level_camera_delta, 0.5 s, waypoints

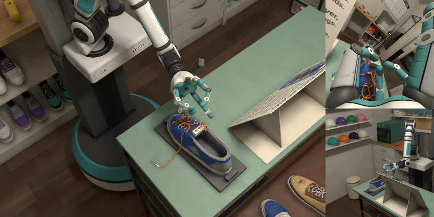R 36 934 656, 37 5 -93, -91 20 -35, 20, tips 0 -18 132, 113 -37 129, 11 14 132, -11 15 133, -113 -37 129. Base. Camera 1114, -7 81 58, 100 8 0

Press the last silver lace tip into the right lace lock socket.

R506495505522511506501i500500501m500500500r499501501l500500500 B500500500
